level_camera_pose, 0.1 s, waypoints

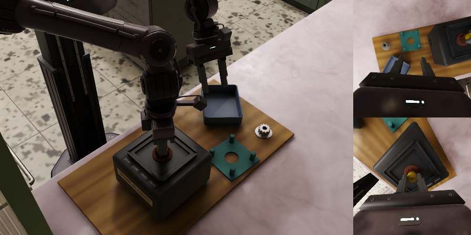R -28 733 575, 0 100 0, 15 0 -99, 25. L 110 697 752, 20 88 -43, -90 0 -43, 47. Base. Camera 904, 1 74 67, 100 -1 0
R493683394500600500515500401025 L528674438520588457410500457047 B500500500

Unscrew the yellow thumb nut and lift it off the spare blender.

R493683394500600500557500418000 L527674438
